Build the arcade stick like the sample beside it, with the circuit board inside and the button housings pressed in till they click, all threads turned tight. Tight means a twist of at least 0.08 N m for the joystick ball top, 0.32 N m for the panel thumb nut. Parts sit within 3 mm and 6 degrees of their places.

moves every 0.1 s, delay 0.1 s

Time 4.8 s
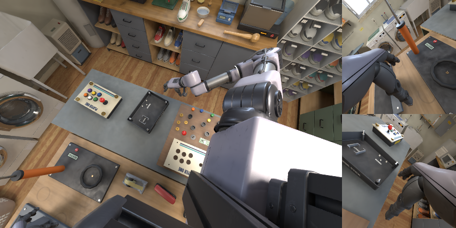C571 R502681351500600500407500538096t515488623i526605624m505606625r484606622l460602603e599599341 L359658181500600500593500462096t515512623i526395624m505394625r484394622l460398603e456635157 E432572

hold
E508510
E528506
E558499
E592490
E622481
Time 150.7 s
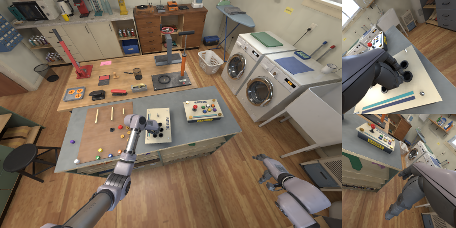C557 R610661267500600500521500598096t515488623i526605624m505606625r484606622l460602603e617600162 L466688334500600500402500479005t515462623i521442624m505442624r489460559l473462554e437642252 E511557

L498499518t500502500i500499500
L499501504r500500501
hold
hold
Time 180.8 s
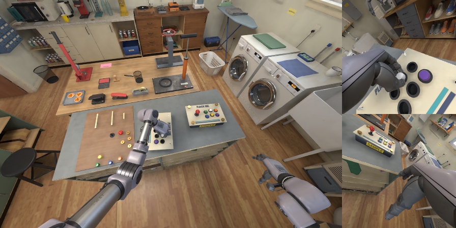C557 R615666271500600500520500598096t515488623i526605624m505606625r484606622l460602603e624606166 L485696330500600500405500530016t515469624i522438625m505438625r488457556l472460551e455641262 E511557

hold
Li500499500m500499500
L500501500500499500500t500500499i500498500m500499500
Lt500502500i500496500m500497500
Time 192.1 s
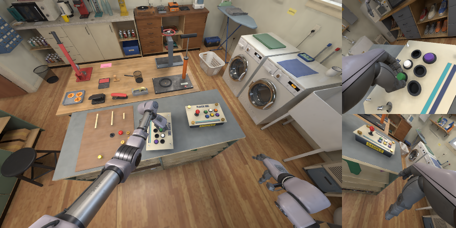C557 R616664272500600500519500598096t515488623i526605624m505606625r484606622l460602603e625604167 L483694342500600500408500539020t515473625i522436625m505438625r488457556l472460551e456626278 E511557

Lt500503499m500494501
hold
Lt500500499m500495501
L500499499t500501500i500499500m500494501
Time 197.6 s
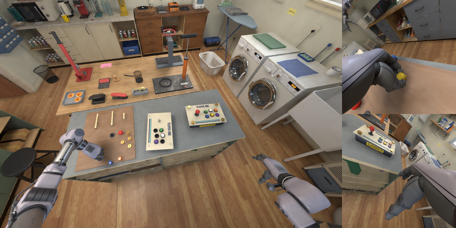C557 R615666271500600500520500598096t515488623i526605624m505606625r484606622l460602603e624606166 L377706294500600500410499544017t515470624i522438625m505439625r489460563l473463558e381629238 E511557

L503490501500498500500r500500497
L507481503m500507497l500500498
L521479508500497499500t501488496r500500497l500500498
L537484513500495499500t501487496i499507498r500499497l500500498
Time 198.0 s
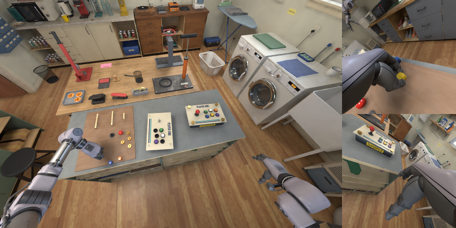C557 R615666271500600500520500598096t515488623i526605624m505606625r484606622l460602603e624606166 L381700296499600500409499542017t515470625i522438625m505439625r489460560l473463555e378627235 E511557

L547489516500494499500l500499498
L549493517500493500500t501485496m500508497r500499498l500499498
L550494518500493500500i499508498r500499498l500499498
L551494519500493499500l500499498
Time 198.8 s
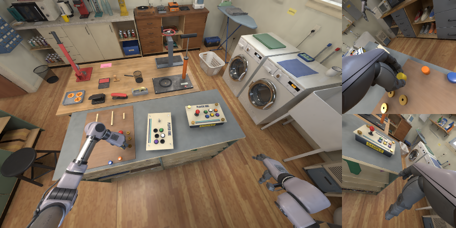C557 R615666270500600500520500598096t515488623i526605624m505606625r484606622l460602603e624606166 L420694309499600500403500524016t515470624i522438625m505439625r488458556l472461551e393639238 E511557

L551494518500493499500
L549494517500493500500
L549493518501494500500
L549494518501494500500
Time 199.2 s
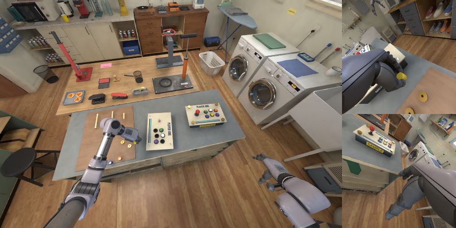C557 R615666271500600500520500598096t515488623i526605624m505606625r484606622l460602603e623606166 L444691318500600500401500513016t515470624i522438625m505439625r488457555l472460550e416647245 E511557

L549494518500493500500
L551494518500493500500
L548494517500494500500
L543496515500494500500
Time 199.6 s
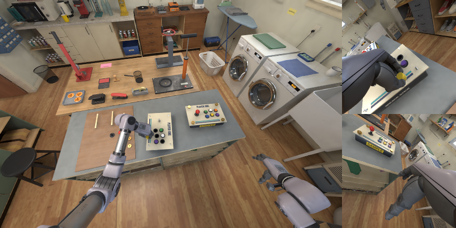C557 R615666271500600500520500598096t515488623i526605624m505606625r484606622l460602603e623606166 L462689325500600500400500505016t515470624i522438625m505439625r488457555l472460550e431649249 E511557

L533501512500495500500
L522505508501497500500
L510505503
L503502501
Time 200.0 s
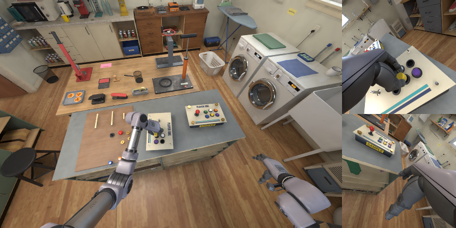C557 R615666271500600500520500598096t515488623i526605624m505606625r484606622l460602603e624606166 L474690329500600500400500499016t515470624i522438625m505439625r488457555l472460550e445648253 E511557

L500500500500500500500
L500500500
hold
L500503500
L500505500
L500506500
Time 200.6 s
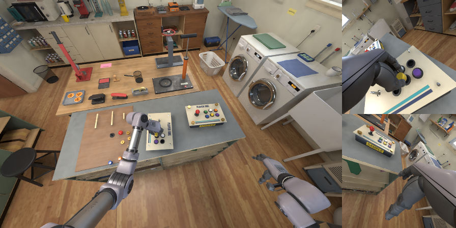C557 R615666271500600500520500598096t515488623i526605624m505606625r484606622l460602603e624606166 L474691329500600500400500499016t515470624i522438625m505439625r488457555l472460550e445648253 E511557

L500506500
L500505500
L500503500
L500503500
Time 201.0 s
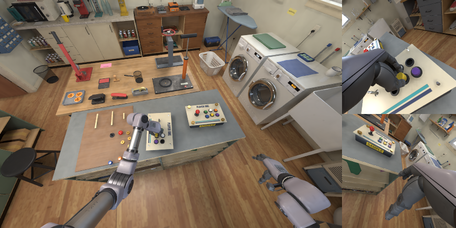C557 R615666271500600500520500598096t515488623i526605624m505606625r484606622l460602603e624606166 L474693329500600500400500499016t515470624i522438625m505439625r488457555l472460550e446648253 E511557

L500503500
L500503500
L500503500
L500503500
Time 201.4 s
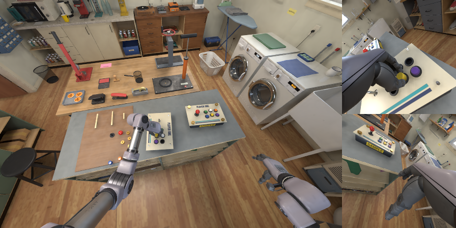C557 R615666271500600500520500598096t515488623i526605624m505606625r484606622l460602603e624606166 L474694329500600500400500499016t515470624i522438625m505439625r488457555l472460550e446648253 E511557

L500503500
L500504500
L500504500
L500503500
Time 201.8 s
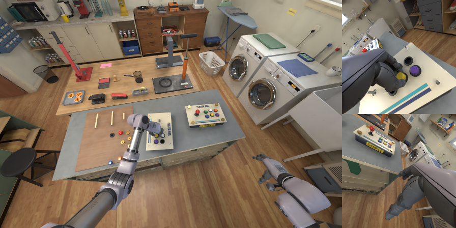C557 R615666271500600500520500598096t515488623i526605624m505606625r484606622l460602603e624606166 L474695329500600500400500499016t515470624i522438625m505439625r488457555l472460550e446648253 E511557

Li499509497
hold
Lm500508497
L500500500
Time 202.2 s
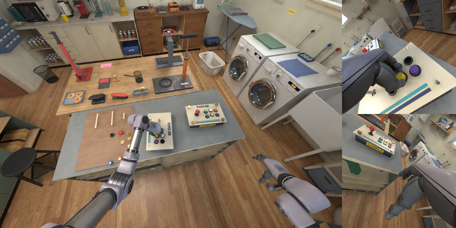C557 R615666271500600500520500598096t515488623i526605624m505606625r484606622l460602603e624606166 L475696329500600500400500499016t515470624i522438625m505439625r488457555l472460550e446648253 E511557

hold
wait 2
L500501500500499500500t501489497i500506498m500505498
Lt500497500i500501500m500501500
L499501500t500501500i500499500m500499500
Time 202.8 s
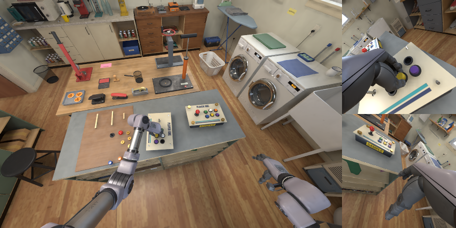C557 R615666271500600500520500598096t515488623i526605624m505606625r484606622l460602603e624606166 L475696329500600500400500498017t515471624i522439625m505439625r488457555l472460550e446648252 E511557

hold
Lt500500499i500498500m500498500
hold
Lt500503500i500495500m500495500
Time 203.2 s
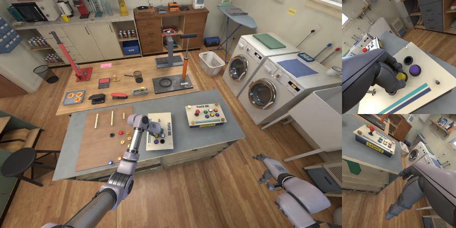C557 R615666271500600500520500598096t515488623i526605624m505606625r484606622l460602603e624606166 L474696329500600500400500498020t515473624i522437625m505438625r488457555l472460550e445648252 E511557

Lt500504500i501494500m500494500
hold
Lt500501500i500499500m500495501
L500499499i500499500m500493501r500501502l500501502
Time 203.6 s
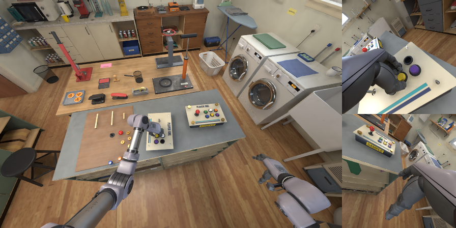C557 R616664272500600500519500598096t515488623i526605624m505606625r484606622l460602603e625604167 L475694330500600500400500498028t515476624i522432625m505434625r488457555l472460550e446646253 E511557

L497490497m500496500r500501505l501502505
L490481494500502500500m500499500r500501505l501502507
L475484487500506500500i500499500m500502500r500501505
L461493478500509500500r500501505l500500504
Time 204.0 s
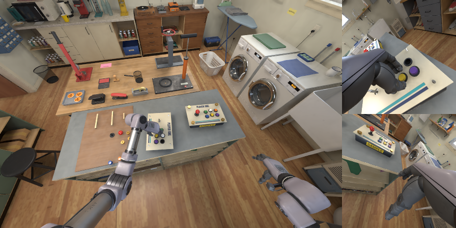C557 R615666271500600500520500598096t515488623i526605624m505606625r484606622l460602603e624606166 L471691327500600501400500500031t515476624i522431625m505429625r488458560l473462556e444648251 E511557

L453500473499511500500r500501504
L451503472499512500500r500501504
L451504472500512500500r500501502
L450505471500512500500
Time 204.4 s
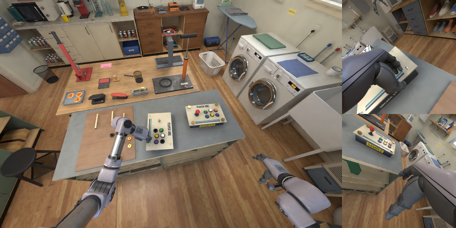C557 R616664272500600500519500598096t515488623i526605624m505606625r484606622l460602603e625604167 L453689317500600500401500516030t515476624i522431625m505431625r489459565l473462559e427648246 E511557

L450504471499512500500
L452504473499511500500
L451504472499512500500
L450504471500512500500
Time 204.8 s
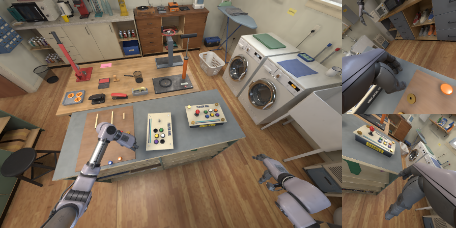C557 R616664272500600500519500598096t515488623i526605624m505606625r484606622l460602603e625604167 L432691305500600500406500533030t515476624i522431625m505431625r489460566l473462559e406644238 E511557

L449504471500512500500
L450504472499511500500
L452504473499511500500
L457505475500511500500
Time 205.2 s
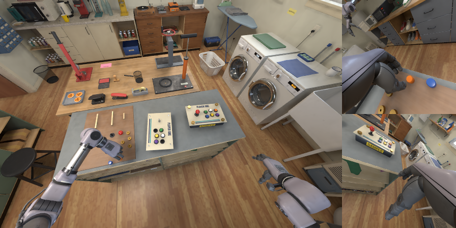C557 R615666271500600500520500598096t515488623i526605624m505606625r484606622l460602603e624606166 L410694292500600500413500549030t515476624i522431625m505431625r489460566l473462559e385635229 E511557

L466508480500508500500
L478510487500505500500
L490507494
L497503498500501501500
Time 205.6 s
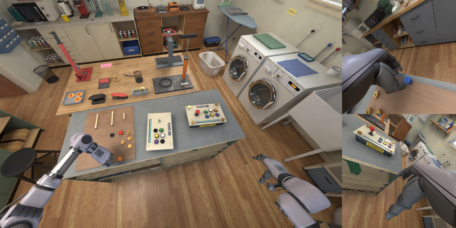C557 R615666271500600500520500598096t515488623i526605624m505606625r484606622l460602603e624606166 L398697285501600500418500558030t515476624i522431625m505431625r489460566l473462559e376627225 E511557

hold
hold
hold
hold
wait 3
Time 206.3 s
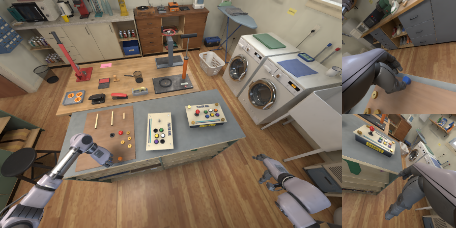C557 R615666271500600500520500598096t515488623i526605624m505606625r484606622l460602603e624606166 L398698285500600500418500558030t515476624i522431625m505431625r489460566l473462559e376627225 E511557

L501508501
L501516501
L501519500
L499516500
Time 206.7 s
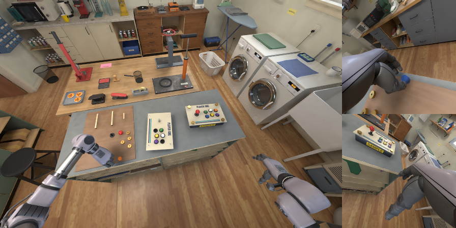C557 R615666271500600500520500598096t515488623i526605624m505606625r484606622l460602603e624606166 L398703285500600500418500558030t515476624i522431625m505431625r489460566l473462559e380632225 E511557

L499511500
L500508500
hold
hold
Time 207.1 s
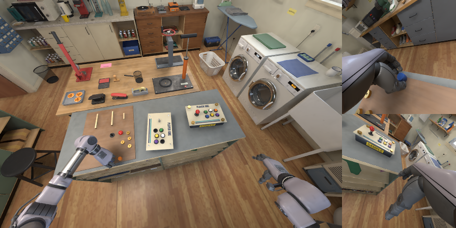C557 R615666271500600500520500598096t515488623i526605624m505606625r484606622l460602603e624606166 L398706285500600500418500558030t515476624i522431625m505431625r489460566l473462559e383634226 E511557

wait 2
Lt500498500i500501500m500502500
L500500500499499500500t500495500i500504500m500505500
L500500500499498500500m500505500
L500500500500498500500t500496500i500504500m500505500
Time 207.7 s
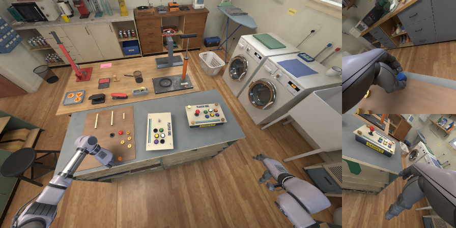C557 R615666271500600500520500598096t515488623i526605624m505606625r484606622l460602603e624606166 L398706285500600499418500557025t515473624i522433625m505434625r489460566l473462559e383634226 E511557

Lt500496500i500504500m500505500
L500500500500499500500t500496500i500504500m500505500
L500500500500498500500t500501500i500502500m500501500
L500500500t501494498i500502499m500503498
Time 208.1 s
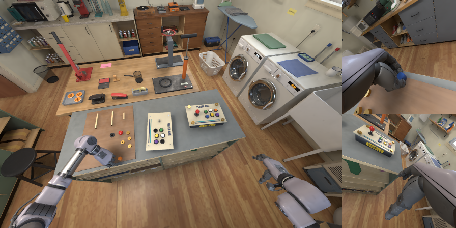C557 R615666271500600500520500598096t515488623i526605624m505606625r484606622l460602603e624606166 L398706285500600500417500555019t515471625i522436625m505438626r489460566l473462559e382634226 E511557

L500500500500499500500t502487496i500505498m500505497r500500497l500500498
L501500500500498500500t502481494i499507498m500507497
L500500500t501483495m500507497r500500497l500500497
L500498500500499500500i499508498m500508497r500500497
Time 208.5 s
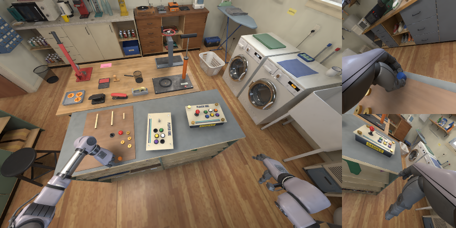C557 R615666271500600500520500598096t515488623i526605624m505606625r484606622l460602603e624606166 L398706285499600500415500553016t515469624i522436625m505438625r489460563l473462557e382633225 E511557

L501489502500499499500l500500498
L504479504r500500497l500500498
L516475513500497500500r500500497l500500498
L530478522500494500500
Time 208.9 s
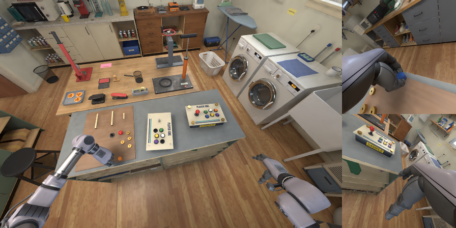C557 R615666271500600500520500598096t515488623i526605624m505606625r484606622l460602603e624606166 L399701286500600500415500552016t515469624i522436625m505438625r489460560l473462555e379630225 E511557

L539486528500493500500r500499497l500499498
L542491531500493500500
L544493533500492500500
L543494532500492500500r500499499l500499498
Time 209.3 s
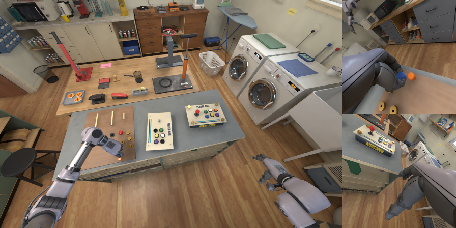C557 R615666271500600500520500598096t515488623i526605624m505606625r484606622l460602603e624606166 L415695298500600500410500543016t515469624i522436625m505438625r488459557l473461552e388637231 E511557

L543494533500492500500
L544494533500492500500
L543494532501492500500
L542495531501493500500
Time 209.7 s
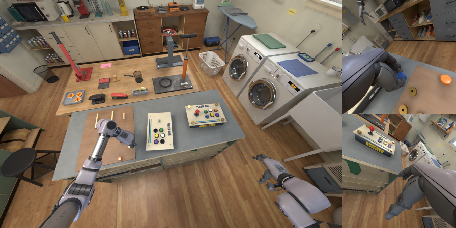C557 R615666271500600500520500598096t515488623i526605624m505606625r484606622l460602603e623606166 L433692312500600499405500532016t515469624i522436625m505438625r488458556l472460551e406645242 E511557

L543494532500493500500
L543493532500492500500
L542494532501492500500
L543495532501492500500
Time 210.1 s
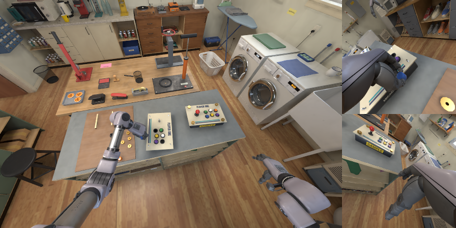C557 R616664272500600500519500598096t515488623i526605624m505606625r484606622l460602603e625604167 L452688326500600499402500521016t515469624i522436625m505438625r488458556l472460551e426644254 E511557

L541495531501493500500
L538496528501493500500
L529501521500495500500
L518506513500497500500
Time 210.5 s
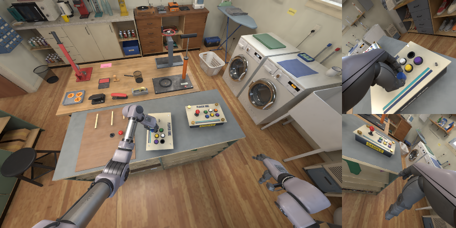C557 R616664272500600500519500598096t515488623i526605624m505606625r484606622l460602603e625604167 L469686339500600500401500511016t515469624i522436625m505438625r488458556l472460551e442639264 E511557

L508506506
L503503502501499500500
hold
hold
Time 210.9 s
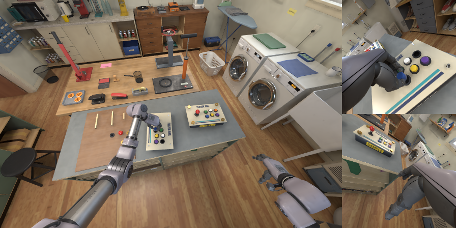C557 R615666271500600500520500598096t515488623i526605624m505606625r484606622l460602603e624606166 L471690340500600500400500509016t515469624i522436625m505438625r488458556l472460551e445639266 E511557

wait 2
L499502500
L499504500
L499506500
L500506500
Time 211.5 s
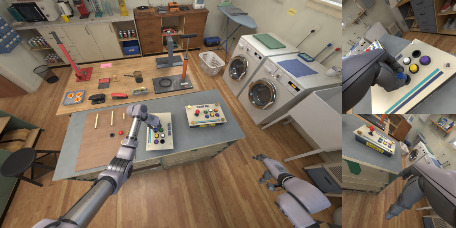C557 R615666271500600500520500598096t515488623i526605624m505606625r484606622l460602603e624606166 L471691340500600500400500509016t515469624i522436625m505438625r488458556l472460551e445639266 E511557

L500505500
L500503500
L500503501
L500503500
